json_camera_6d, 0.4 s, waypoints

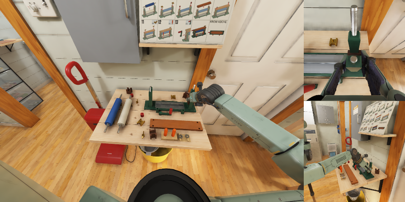R 262 -9 673, 4 7 100, 100 4 -4, 33. Base. Head 21 43. Camera 540, 0 -73 -69
{"arm": {"position": [0.262, -0.009, 0.673], "rotation": [0.048, -0.996, 0.072, 0.998, 0.045, -0.045], "gripper": 0.033}, "base": [0.000, 0.000, 0.000], "head": [0.369, 0.758]}

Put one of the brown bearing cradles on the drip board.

{"arm": {"position": [0.262, 0.007, 0.689], "rotation": [0.047, -0.996, 0.074, 0.998, 0.044, -0.045], "gripper": 0.024}, "base": [0.000, 0.000, 0.000], "head": [0.367, 0.756]}
